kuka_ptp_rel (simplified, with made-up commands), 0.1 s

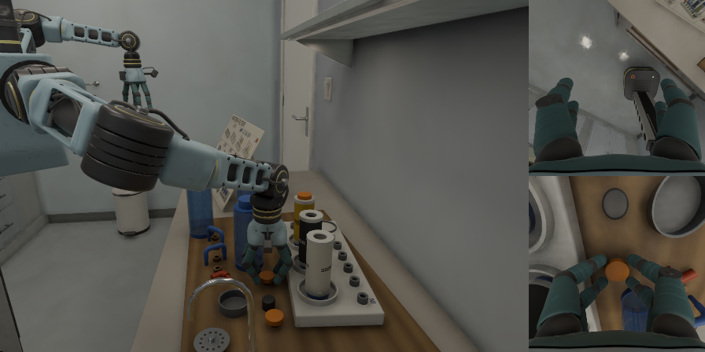R joints 4 82 -27 100 78 -69 -124, 380 -460 33, 0 0 -100, -75 66 0, 26, tips 19 -21 131, 19 21 131, -19 21 131, -19 -21 131. L joints -23 130 27 103 -55 81 -63, 448 319 325, 0 0 -100, 0 -100 0, 112, tips 19 66 131, 19 -66 131, -19 -66 131, -19 66 131. Torso joints 750. Base. Camera -50 -930 470, 63 71 -32, 74 -67 0

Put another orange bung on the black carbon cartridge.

R: GRIP(24.1)
R: SET_thumb({thumb_x 0.0, thumb_y 1.8, thumb_z 0.1})
R: SET_index({index_x 0.0, index_y -3.1, index_z 0.0})
R: SET_middle({middle_x 0.0, middle_y -2.7, middle_z 0.0})
R: SET_ring({ring_x 0.0, ring_y 2.6, ring_z -0.1})
